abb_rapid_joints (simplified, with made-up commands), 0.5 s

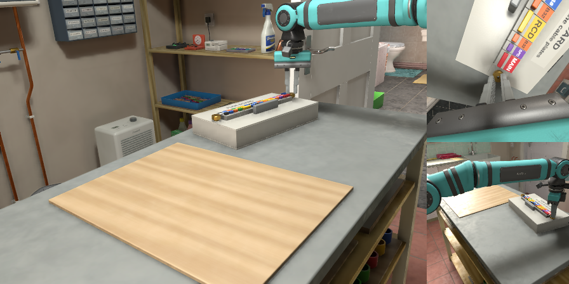R joints 6 24 70 0 86 49, 892 -96 85, 1 0 -100, 82 57 0, 13. Base. Camera 235 954 377, 65 -67 -35, -73 -68 -6
MoveAbsJ [6.5,23.8,70.0,-0.2,85.5,49.1], v10, fine, tool0;
g_MoveTo 13.3;
Set_base [0.0,0.0,0.0];

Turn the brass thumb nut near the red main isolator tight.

MoveAbsJ [6.3,23.9,70.3,0.0,85.4,116.9], v10, fine, tool0;
g_MoveTo 13.0;
Set_base [-0.2,0.1,0.0];
